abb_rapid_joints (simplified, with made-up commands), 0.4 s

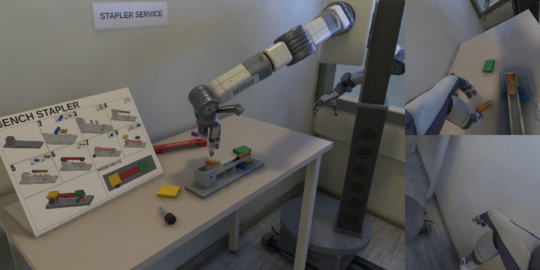R joints -56 -2 39 110 75 -50 -79, 101 -380 710, 0 0 -100, 97 26 0, 96, tips 15 -12 123, 21 106 124, 4 106 125, -13 107 122, -28 104 102. L joints 54 77 -88 41 -36 82 53, 366 650 865, 0 0 -100, -25 97 0, 39, tips 15 -19 124, 24 -74 126, 6 -74 125, -10 -40 66, -21 -39 60. Torso joints 758. Base. Camera -39 1607 1339, 39 -84 -38, -91 -42 0
T_ROB_R: MoveAbsJ [-56.0,-1.6,38.6,110.3,74.7,-50.0,-78.7], v10, fine, tool0;
T_ROB_R: g_MoveTo 96.0;
T_ROB_R: Set_thumb [15.0,-12.0,123.1];
T_ROB_R: Set_index [21.1,105.6,124.2];
T_ROB_R: Set_middle [3.9,106.3,125.3];
T_ROB_R: Set_ring [-12.5,106.7,121.6];
T_ROB_R: Set_little [-28.1,104.4,102.2];
T_ROB_L: MoveAbsJ [53.9,76.8,-88.1,41.2,-35.6,82.3,53.1], v10, fine, tool0;
T_ROB_L: g_MoveTo 39.5;
T_ROB_L: Set_thumb [15.0,-19.4,124.4];
T_ROB_L: Set_index [24.0,-73.7,125.6];
T_ROB_L: Set_middle [5.8,-74.0,125.3];
T_ROB_L: Set_ring [-9.8,-40.1,66.1];
T_ROB_L: Set_little [-21.2,-39.0,59.5];
Set_torso [757.8];
Set_base [0.0,0.0,0.0];

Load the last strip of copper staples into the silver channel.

T_ROB_L: MoveAbsJ [53.5,76.4,-88.2,40.6,-35.4,82.1,52.8], v10, fine, tool0;
T_ROB_L: g_MoveTo 39.9;
T_ROB_L: Set_thumb [15.0,-19.3,124.5];
T_ROB_L: Set_index [23.9,-74.4,125.6];
T_ROB_L: Set_middle [5.8,-74.1,125.3];
T_ROB_L: Set_ring [-9.9,-40.1,65.9];
T_ROB_L: Set_little [-20.9,-39.3,58.9];
